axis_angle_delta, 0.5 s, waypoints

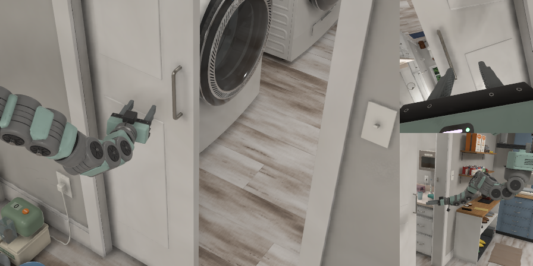R 805 -287 1055, 96 20 -18, -18 98 9, 55. Base. Camera -473 -1045 2243, 69 31 -66, 41 -91 0

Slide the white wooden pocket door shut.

position: 11.2 -3.0 -2.7; rotation: -0.24 0.22 -0.95 21.4
base: 0.0 0.0 0.0
